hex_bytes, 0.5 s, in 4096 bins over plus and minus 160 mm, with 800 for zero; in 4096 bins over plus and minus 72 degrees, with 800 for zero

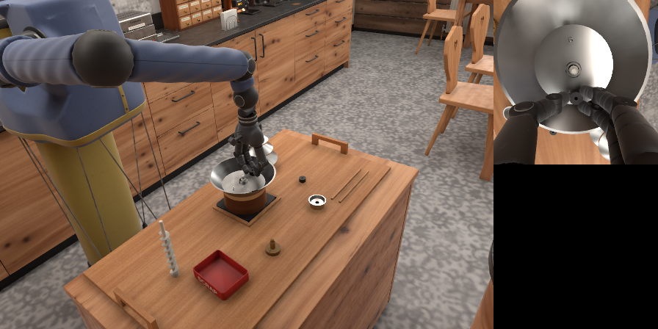R -39 728 1073, 0 100 0, -66 0 75, 15, tips 0 -22 177, 15 16 178, -15 15 177. Base. Camera 863, -4 55 83, 100 8 0

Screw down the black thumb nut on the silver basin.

7FA8057CC8017FB23FDC38007D2806800828804800838803800800800
